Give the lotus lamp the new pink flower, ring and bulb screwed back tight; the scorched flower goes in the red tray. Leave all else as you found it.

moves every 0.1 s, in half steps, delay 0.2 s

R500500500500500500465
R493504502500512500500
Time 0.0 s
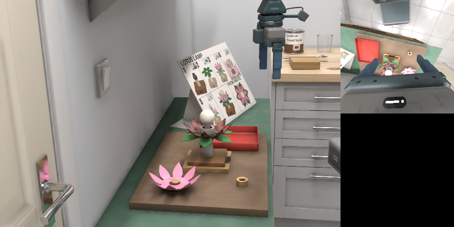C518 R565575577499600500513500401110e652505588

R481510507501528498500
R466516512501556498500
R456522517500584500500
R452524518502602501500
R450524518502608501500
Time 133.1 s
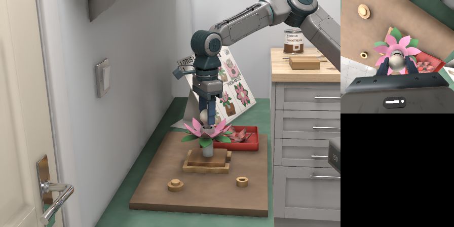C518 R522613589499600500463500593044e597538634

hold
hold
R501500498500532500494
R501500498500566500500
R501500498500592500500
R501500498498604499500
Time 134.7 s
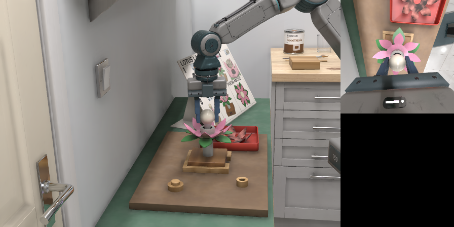C518 R522613588499600499598501480043e602524613

R501500498500610500500
R499500498501610498500e500494475
R498500499501612498500
R500502500500612500500
R500502500500610500500
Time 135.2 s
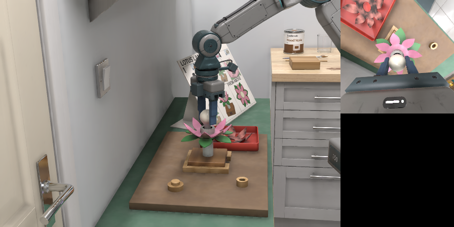C518 R522614588499600500544500410043e602521606

R499500498500610500500
R498500499500612500500
R498500499500612500500
R500500500500610500500e501496482
R500500500500610500500
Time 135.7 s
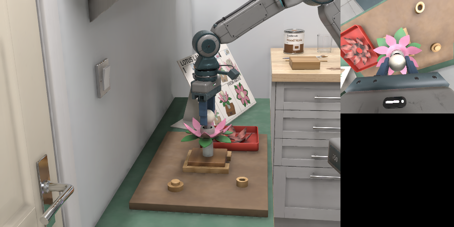C518 R522614588500600500438499422043e602520597

R500500500500610500500
R498500499500612500500
R500500500500612500500
R500500500502610501500
R500500500502604499500
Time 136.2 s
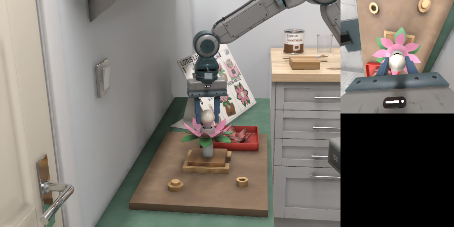C518 R522614588499600499401499512043e603519592

R500500500501596498500e497502487
R500500500500584500500
R500500500500572500500
R501500498500560500500
R502500499500550500500
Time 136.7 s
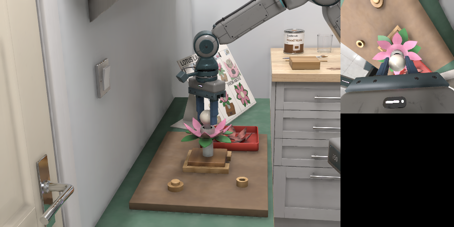C518 R522614588499600500445500583044e602519587

R502502499500542500500
R502502499500532500500
R502502499500518500500
hold
hold
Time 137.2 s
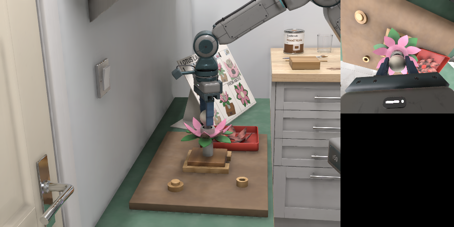C518 R522614588499600500479500598043e603519585

R502500499499502498519
hold
R501500498500502500500
R500500500
R500498500500500500540
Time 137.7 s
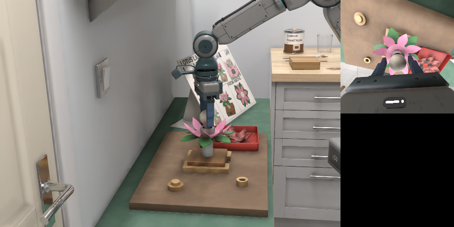C518 R522614588500600500480500598062e602519585

R500490500500500500540
R500476500500500500518
R500450500
R502428501
R514416502
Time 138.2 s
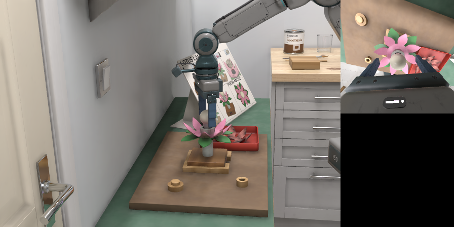C518 R522612588499600500480500598110e603519585

R531418500
R558438499
R581462499
R591480502
R584490502
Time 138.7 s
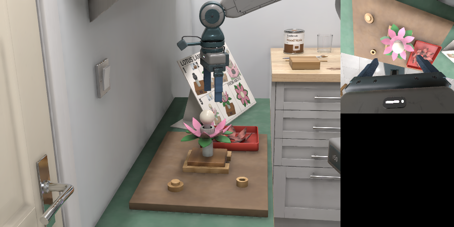C518 R531592588499600500480500598110e619511586

R570496500
R556496499
R539496500
R523498500
R510500501
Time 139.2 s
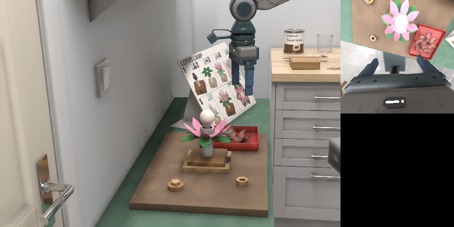C518 R550589588499600500480500598110e636506587

hold
hold
hold
hold
hold
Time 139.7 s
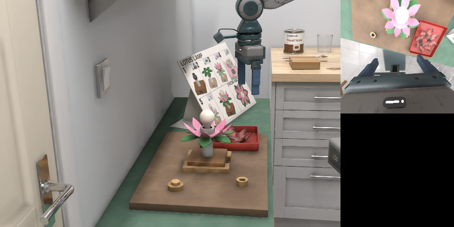C518 R552589588499600500480500598110e637506587

hold
hold
hold
hold
hold
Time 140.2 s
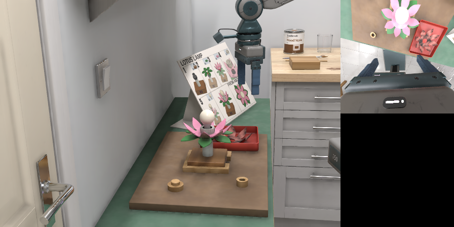C518 R552589588499600500480500598110e637506587

done
